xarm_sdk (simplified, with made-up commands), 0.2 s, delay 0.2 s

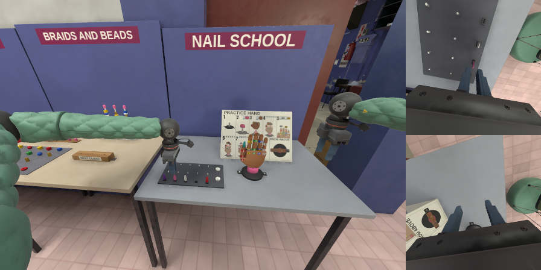R 811 -264 182, 0 0 -100, -97 -25 0, 53. L 600 353 77, 0 0 -100, -96 -27 0, 14. Camera 142 33 521, 84 32 -44, 35 -94 0
right.set_servo_cartesian([810.9, -263.6, 181.6, -179.8, -0.1, -75.5])
right.set_gripper_position(406)
left.set_servo_cartesian([599.7, 352.9, 77.5, 179.8, 0.0, -74.3])
left.set_gripper_position(109)

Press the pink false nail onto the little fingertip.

right.set_servo_cartesian([810.7, -263.9, 181.7, -179.8, -0.1, -75.5])
left.set_servo_cartesian([600.4, 351.1, 77.7, 179.8, 0.0, -74.3])
